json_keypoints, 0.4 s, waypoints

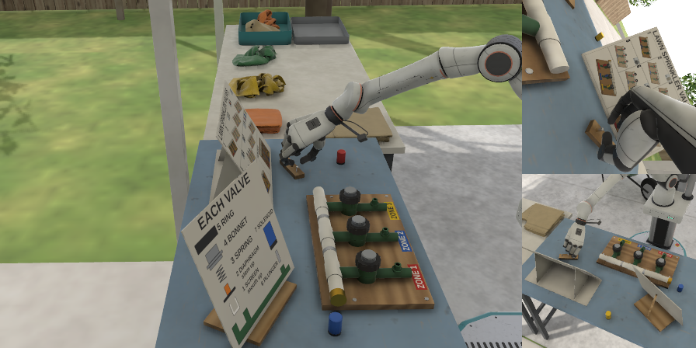R 809 -333 893, 25 -33 -91, 90 43 10, 8, tips 25 45 155, 25 88 157, 9 62 105, -14 57 94, -31 56 85. Base. Camera 887 1140 1723, 2 -86 -51, -100 -2 -1
{"arm": {"points": [778.7, -294.1, 1002.6, 796.6, -339.4, 892.0, 821.9, -327.3, 894.7], "thumb": [24.6, 45.4, 155.1], "index": [25.4, 88.0, 156.7], "middle": [8.9, 61.9, 105.5], "ring": [-14.2, 57.0, 94.0], "little": [-30.7, 55.7, 84.9]}, "base": [0.0, 0.0, 0.000]}

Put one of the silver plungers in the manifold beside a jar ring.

{"arm": {"points": [779.9, -293.4, 979.3, 798.3, -338.5, 868.8, 822.6, -326.8, 871.4], "thumb": [24.3, 45.5, 154.3], "index": [25.3, 88.1, 156.8], "middle": [8.8, 61.9, 105.6], "ring": [-14.6, 57.5, 93.1], "little": [-30.3, 55.7, 85.0]}, "base": [-0.1, -0.1, 0.000]}
